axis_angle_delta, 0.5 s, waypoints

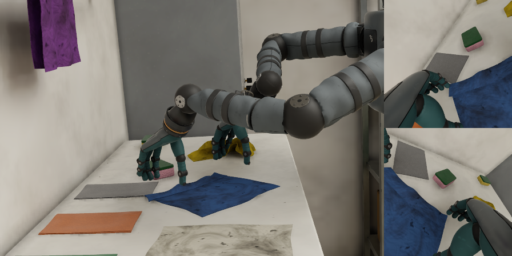R 450 -90 62, 5 3 -100, 82 -58 3, 82, tips 15 -1 124, 21 95 125, 4 96 125, -13 95 121, -28 97 106. L 592 68 64, 0 -5 -100, -82 58 -3, 76, tips 15 -2 124, 21 -91 126, 4 -95 125, -13 -96 122, -28 -96 106. Camera 380 1201 401, 13 -97 -19, -99 -11 -8

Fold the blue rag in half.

right position: -0.1 0.3 -0.2; rotation: 0.14 0.20 -0.97 2.0; gripper: 5.1; thumb: 0.0 1.6 0.0; index: 0.0 -1.6 0.0; middle: 0.0 -1.6 0.0; ring: 0.0 -1.5 0.0; little: 0.1 -1.5 0.3
left position: -0.2 0.2 -0.3; rotation: -0.01 0.06 -1.00 2.1; gripper: 4.9; thumb: 0.0 -1.2 0.0; index: 0.0 1.3 0.0; middle: 0.0 1.6 0.0; ring: 0.0 1.5 0.0; little: 0.0 1.5 0.3
